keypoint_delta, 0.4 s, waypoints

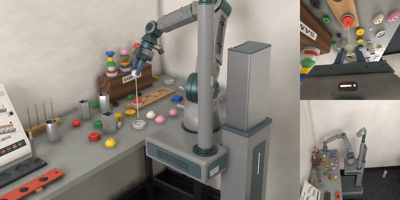R -100 607 1816, -45 84 -30, 54 -1 -84, 34. Base. Camera 789, -2 39 92, 100 5 0

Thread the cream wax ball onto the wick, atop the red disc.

R500530500506501492495501508 B500500500
